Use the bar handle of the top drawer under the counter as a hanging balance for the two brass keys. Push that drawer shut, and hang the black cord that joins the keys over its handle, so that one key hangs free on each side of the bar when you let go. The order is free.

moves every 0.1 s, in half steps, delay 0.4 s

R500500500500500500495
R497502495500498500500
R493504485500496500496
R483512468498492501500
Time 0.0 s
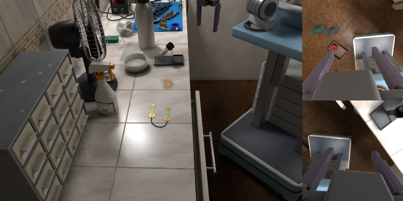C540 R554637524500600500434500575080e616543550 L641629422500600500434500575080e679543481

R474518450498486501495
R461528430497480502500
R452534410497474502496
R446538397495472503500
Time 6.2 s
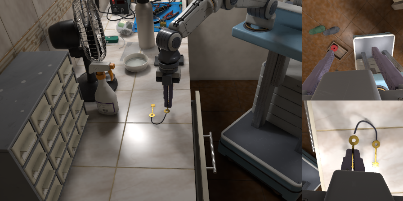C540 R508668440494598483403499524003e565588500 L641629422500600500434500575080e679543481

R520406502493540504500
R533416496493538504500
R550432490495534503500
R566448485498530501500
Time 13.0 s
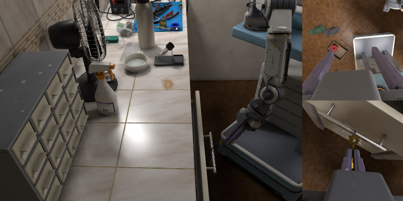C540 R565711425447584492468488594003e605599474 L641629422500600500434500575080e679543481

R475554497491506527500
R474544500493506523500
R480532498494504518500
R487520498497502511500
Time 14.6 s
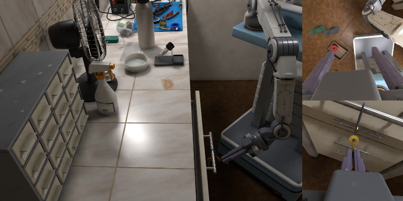C540 R562735423419559491482490598003e615636469 L641629422500600500434500575080e679543481

hold
R500500500500500500496
R504494507503500501500
R507488515505500504488
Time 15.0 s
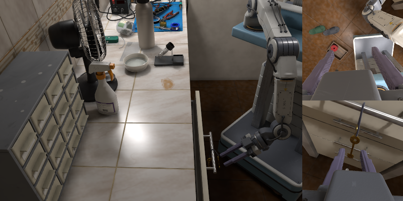C540 R562735423419558491482490598032e615637469 L641629422500600500434500575080e679543481

R509476537508498509500
R506466562513496513491
R499456585515496517500
R490452602516496518495
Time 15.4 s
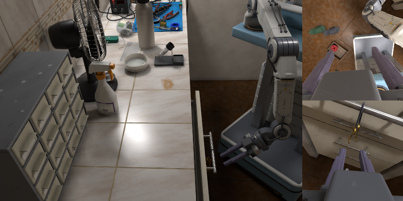C540 R562735424419558491482490598028e615636469 L641629422500600500434500575080e679543481

R484452607516496518500
R474454603515496517500
R456464581513496513500
R437476558510498508500
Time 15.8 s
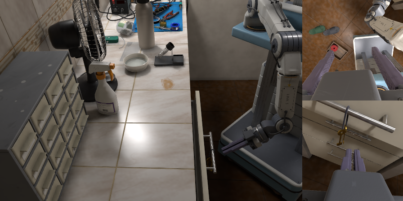C540 R563730433415553493481482596004e617629468 L641629422500600500434500575080e679543481

R424488533
R419496517
R425500509
R433500506
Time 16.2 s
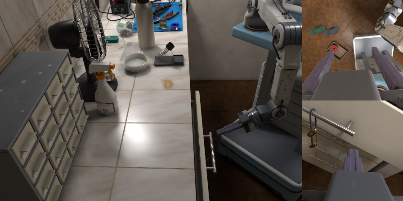C540 R559722451411545495480471594000e616621468 L641629422500600500434500575080e679543481

R437500504
R428500505
R426500506
R428500505 L500500500
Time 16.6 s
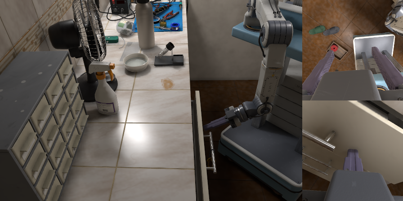C540 R543720455410544496480469593000e602620470 L641629422500600500434500575080e679543481

R432500504
R439500505
R451500504
R463500504
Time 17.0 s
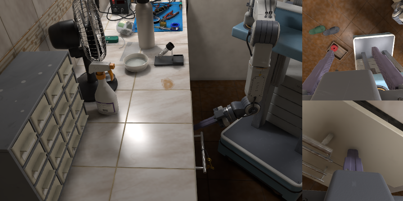C540 R533720456410544496480469593000e594620472 L641629422500600500434500575080e679543481

R476500503
R486498499
hold
hold
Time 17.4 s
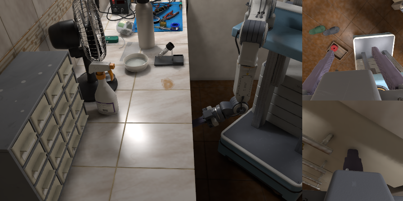C540 R522720457410543495480469593000e586621475 L641629422500600500434500575080e679543481

hold
R511500498498500501510
R527498498498500501535
R555498497
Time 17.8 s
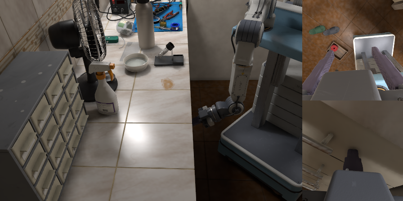C540 R519720457410543496481469593000e584621476 L641629422500600500434500575080e679543481

R581494495500500500531
R600488495
R611482493501500502516
R611480493
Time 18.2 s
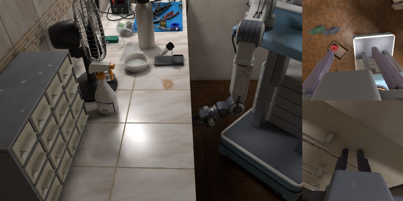C540 R521720457410543495481469593034e585621475 L641629422500600500434500575080e679543481

R605482491
R584486495
R559490497
R529494498
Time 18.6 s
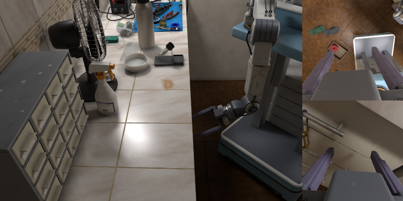C540 R537718456410543495480469593080e598619471 L641629422500600500434500575080e679543481

hold
hold
hold
hold
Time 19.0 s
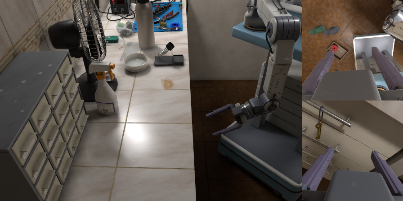C540 R553716455410543495480469593080e611616469 L641629422500600500434500575080e679543481

hold
hold
hold
hold
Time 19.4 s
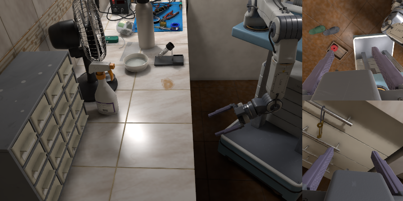C540 R554715455410543495481469593080e613616469 L641629422500600500434500575080e679543481

hold
hold
hold
hold
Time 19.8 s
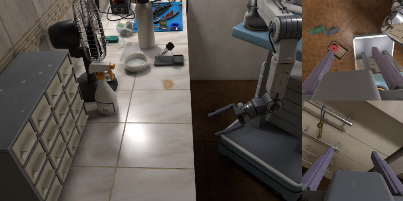C540 R554715455410543495481469593080e613616469 L641629422500600500434500575080e679543481

hold
hold
hold
hold
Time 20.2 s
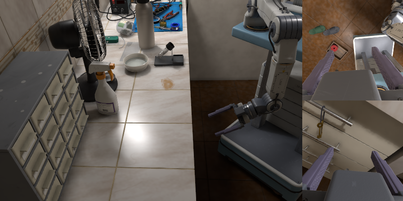C540 R554715455410543495481469593080e613616469 L641629422500600500434500575080e679543481

done
